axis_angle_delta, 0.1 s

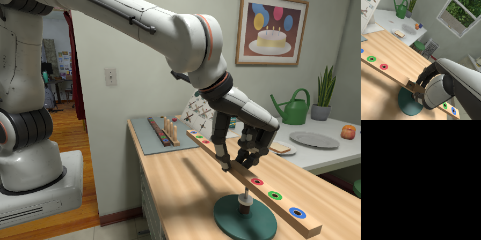R 541 -359 144, 0 2 -100, 100 -9 0, 23, tips 21 45 176, 33 89 178, 8 90 177, -15 61 79, -31 59 72. Base. Camera 247 -666 367, 42 86 -28, 90 -43 1

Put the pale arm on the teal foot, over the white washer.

position: 1.1 -4.7 0.0; rotation: -0.82 -0.49 -0.31 0.6; gripper: 0.9; thumb: 0.3 3.6 -1.4; index: -0.2 -1.9 -0.7; middle: -0.1 -1.8 -0.8; ring: 0.0 0.1 0.0; little: 0.1 0.0 0.1
base: 0.0 0.0 0.0
